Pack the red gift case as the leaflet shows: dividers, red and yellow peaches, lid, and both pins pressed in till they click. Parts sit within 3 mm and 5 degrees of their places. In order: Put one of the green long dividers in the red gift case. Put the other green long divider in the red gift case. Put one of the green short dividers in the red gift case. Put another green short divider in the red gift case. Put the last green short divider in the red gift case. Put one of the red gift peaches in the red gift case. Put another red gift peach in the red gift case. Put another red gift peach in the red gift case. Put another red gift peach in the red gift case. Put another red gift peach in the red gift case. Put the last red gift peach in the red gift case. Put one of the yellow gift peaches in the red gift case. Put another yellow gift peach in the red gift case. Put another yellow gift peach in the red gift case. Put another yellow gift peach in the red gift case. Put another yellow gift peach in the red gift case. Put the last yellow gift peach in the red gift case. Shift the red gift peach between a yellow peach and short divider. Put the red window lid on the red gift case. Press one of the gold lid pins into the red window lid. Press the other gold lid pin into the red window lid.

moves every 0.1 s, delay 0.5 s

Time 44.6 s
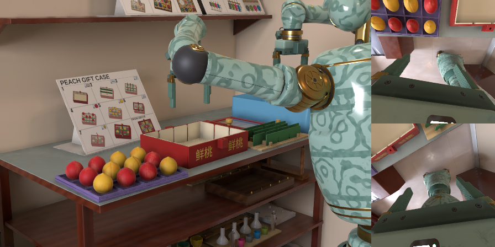C513 R585559674500600500585500553110e651512702 L500572618500600499584500554110e501533548

hold
B501500500
B503501502
R500500500 L500500500 B506502504
B508502505
B511503507
L501499500 B514504509
B517505511
B519505512
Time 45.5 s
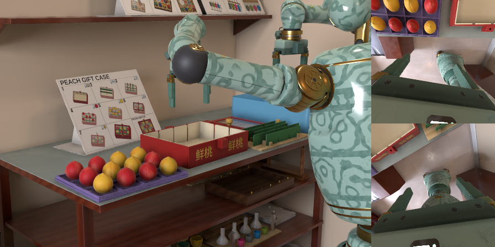C513 R584559675500600500584500554110e650512703 L499572618500600499584501554110e500533548

B521506513
B523506514
B525507515
B525507516
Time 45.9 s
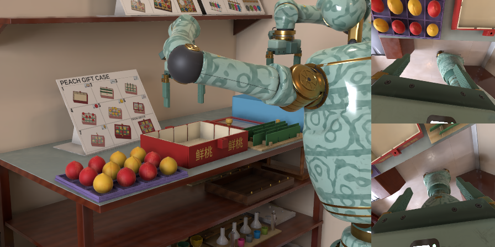C513 R578559677500600500583500555110e644512706 L495572619500600499583500556110e498533549

B526508516
B526508516
B527508517
B527507517
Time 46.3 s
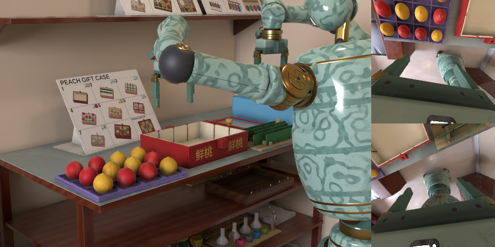C513 R568559681500600500581500559110e633512712 L486572620500600499581500559110e492533550

B526507517
B525507516
R501499499 B524507515
B523507514
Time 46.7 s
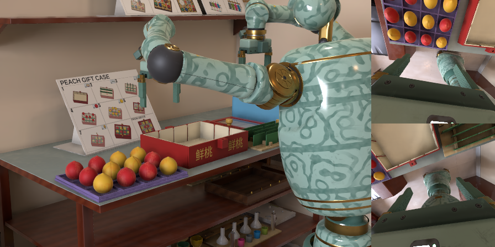C513 R554559685500600500578500562110e618512719 L476572620500600499578500563110e486533550

B521506513
B519505512
B517504511
B515504509
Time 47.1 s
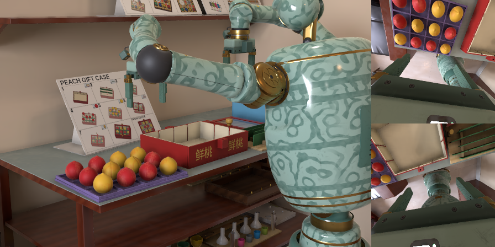C513 R543559688500600500575500566110e604512725 L467572619500600499575500566110e479533550

B512503507
B509503505
B506502504
hold
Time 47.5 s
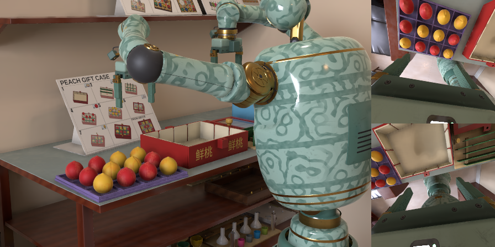C513 R532559690500600500573500569110e591512730 L459572619500600499572500569110e474533550

hold
hold
R507503504500504500460 L499505501500506500460
R514507510500508500460 L497512503500512500460e496510502
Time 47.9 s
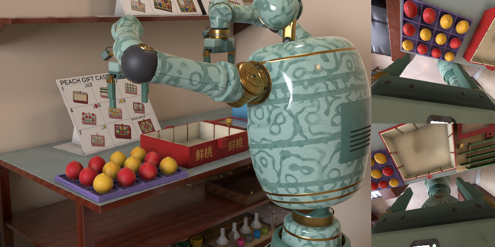C513 R525559691500600500571500570110e584512733 L454572619500600499571500571110e470533550

R523511518500514500460 L496517505500516500473e494514504
R530514522500518500500 L496518505500518500500
R533516524500519500500 L496519505501519500500
R533516524500519499500 L495519505501520501500
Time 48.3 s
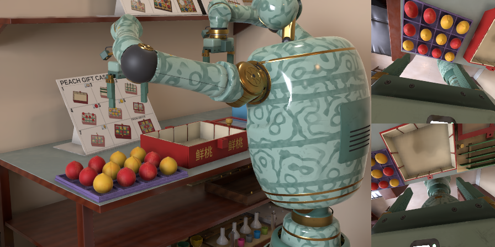C513 R525559691500600500571500570110e583512733 L454572618500600499571500570109e470533550

R532516524500520499460 L495520505501520501500
R532516524500520499460 L495519505500519501500
R533516524500520499472 L495519505500519501500
R533515524500519500500 L495518505501519500500
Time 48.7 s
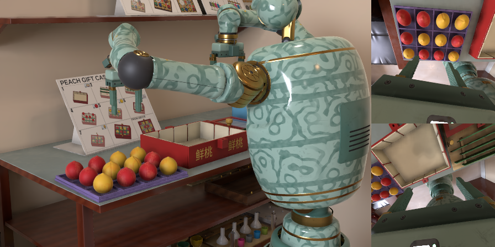C513 R535564699499600500585501553105e592515740 L452579620501600499586500552068e468537552

R533516524500519500500 L496517504501518500500
R533516524500520499500 L496514503501515501500
R533516524500520499500 L498509502500509501500
R533516524501520499500
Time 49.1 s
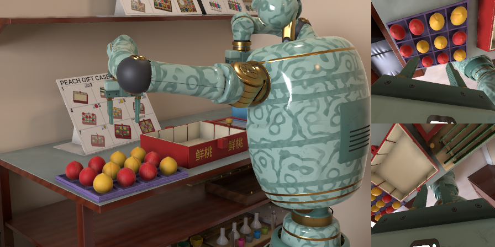C513 R548571709500600500596500527021e607521747 L450588622500600499597500526068e467540553

R532516524501519500500
R532516524501519500500
R532517524500519500500
R530520522500520499500
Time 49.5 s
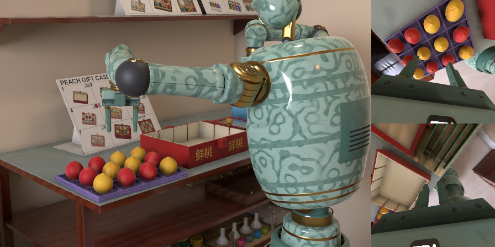C513 R562578719500600499600500499021e624528751 L448595624500600500600500502068e466542554

R527526520500520499500
R523530517501519499500
R518535513501519500500
R513537509500519500500
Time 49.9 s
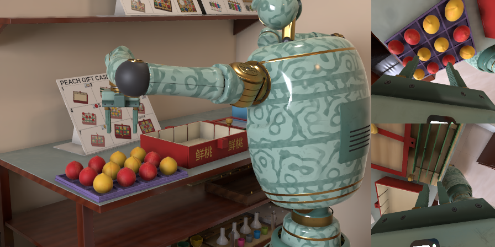C513 R575585729499600500596501471021e643536750 L448595624500600500600500501068e466542554

R507532505500516500500
R503524502500511500500
R501512500501506500500
R500504500
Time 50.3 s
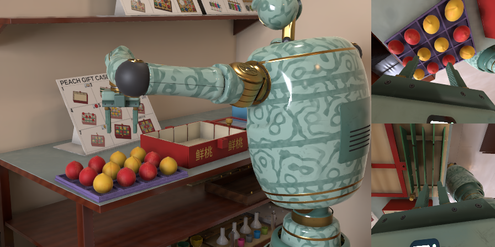C513 R586597738500600500584500445021e656545745 L448595624500600500600500501068e466542554

hold
hold
R500506501
R500513502
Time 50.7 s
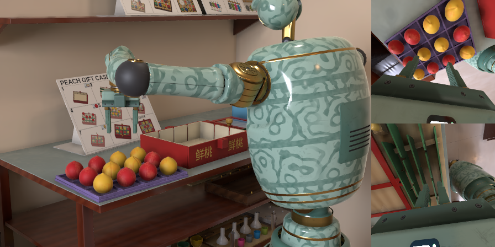C513 R589609740500600499572500430021e660549743 L448595624500600500600500501068e466542554

R500521502
R500524501
R500525500
R500522500
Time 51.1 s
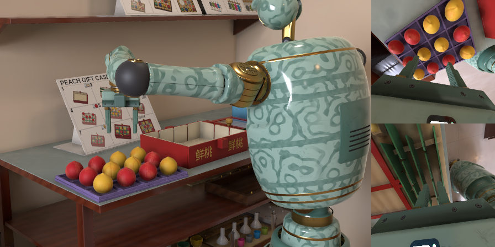C513 R588610740500600500570500429021e660550743 L448595624500600500600500501068e466542554

R500516500
R501510499
R500504500
hold
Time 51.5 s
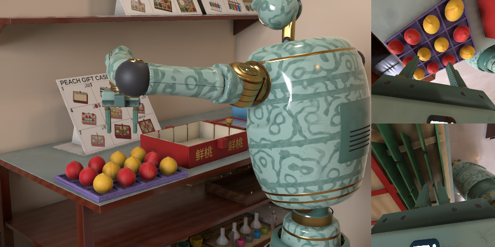C513 R588619740500600500570500429021e659551744 L448595624500600500600500501068e466542554

hold
R501499499500500500479
hold
R500500500
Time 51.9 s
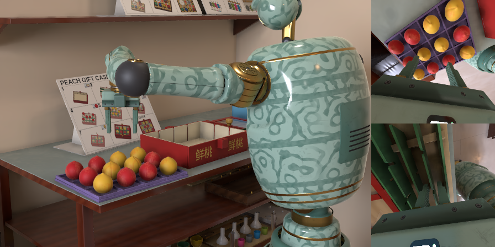C513 R588625741500600500570500429021e658553745 L448595624500600500600500501068e466542554

hold
hold
hold
R500492500
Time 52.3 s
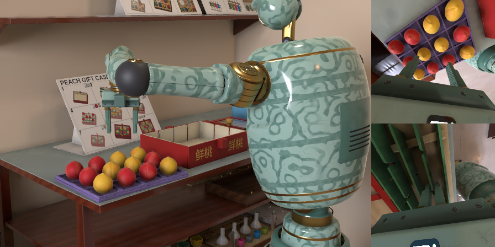C513 R588625740500600500570500429003e658553745 L448595624500600500600500501068e466542554

R500483500
R501473500
R501467500
R501464500
R499464499e499487501
